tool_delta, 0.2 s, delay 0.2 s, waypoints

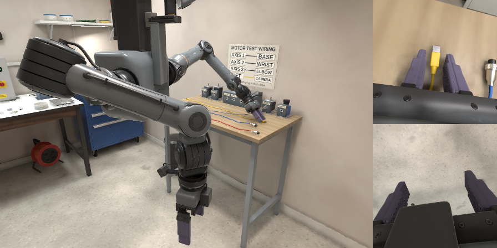R 14 456 465, 0 100 0, -37 0 -93, 94. L 462 478 1331, 51 71 -49, -70 0 -72, 30. Base. Camera 497, 0 36 93, 100 0 0

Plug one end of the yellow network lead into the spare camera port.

R500500500 L499500501500500499470 B500500500
